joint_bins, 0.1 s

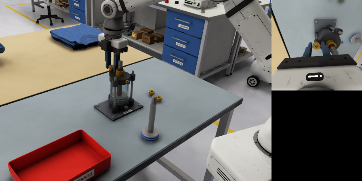R joints -37 39 77 0 64 103, 566 378 162, 0 0 -100, -92 -40 0, 32. Torso joints 480. Camera -327 716 611, 77 -39 -50, -41 -91 7

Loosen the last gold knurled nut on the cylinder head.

128 128 128 128 128 174 74 128
